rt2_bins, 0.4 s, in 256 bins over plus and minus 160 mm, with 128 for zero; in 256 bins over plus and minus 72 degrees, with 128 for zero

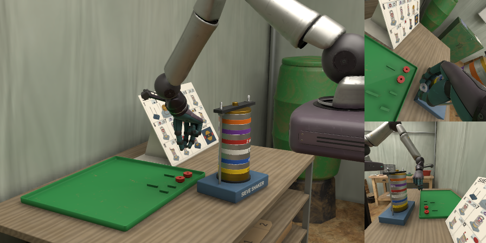R 562 -137 155, 0 0 -100, -6 -100 0, 16, tips 15 30 124, 24 60 125, 7 62 126, -10 41 58, -22 41 53. Base. Camera -113 1058 551, 48 -84 -23, -87 -50 0

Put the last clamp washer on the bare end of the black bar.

0 99 120 193 127 129 123 252 128 128 128 128 128 128 128 128 128 128 128 128 128 128 128 128 128 128
